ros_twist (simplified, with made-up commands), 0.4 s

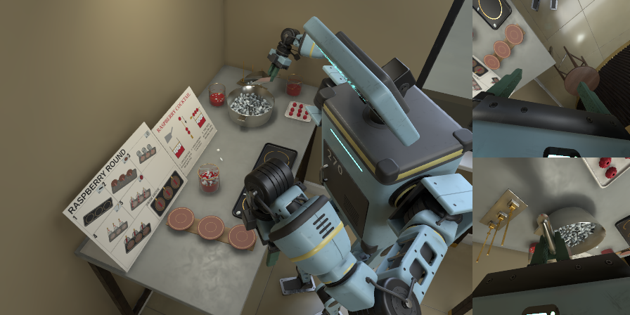R 26 -739 994, 45 11 -89, -21 98 1, 15. L 441 180 1248, 0 0 -100, 1 100 0, 110. Base. Camera 634 552 1970, -22 -64 -74, -95 31 1

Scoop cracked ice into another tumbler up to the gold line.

right_twist: {linear: {x: 0.000, y: 0.000, z: 0.000}, angular: {x: 0.00, y: 0.00, z: 0.00}}
right_gripper: {position: 0.000}
left_twist: {linear: {x: 0.000, y: 0.000, z: 0.000}, angular: {x: 0.00, y: 0.00, z: 0.00}}
left_gripper: {position: 0.110}
cmd_vel: {linear: {x: 0.094, y: -0.001}, angular: {z: -0.252}}
